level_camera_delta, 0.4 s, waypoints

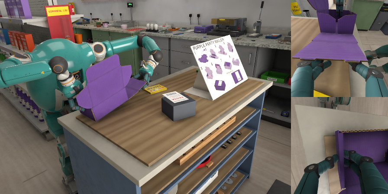R -307 447 919, 23 94 25, 66 -33 67, 3, tips 0 -9 143, 12 11 146, -12 11 145. L -79 450 1167, -57 58 -58, -71 1 70, 40, tips 0 29 146, 12 -28 147, -12 -28 147. Base. Camera 513, -2 41 91, 100 5 0

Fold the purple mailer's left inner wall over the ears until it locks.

R507509506487501514497t500521489i500480491m500481491 L501500499500500500501t500500500i500500500m500500500 B500500500
